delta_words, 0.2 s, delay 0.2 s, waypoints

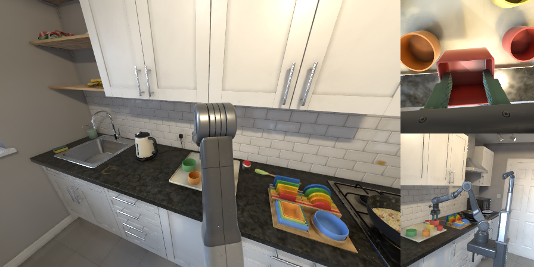R 54 522 650, 0 100 1, 95 0 -31, 44. Base. Camera 691, 0 40 91, 100 0 0

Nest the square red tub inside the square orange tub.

R right 59 down 4 near 28 tipaway 0 open 3 B500500500
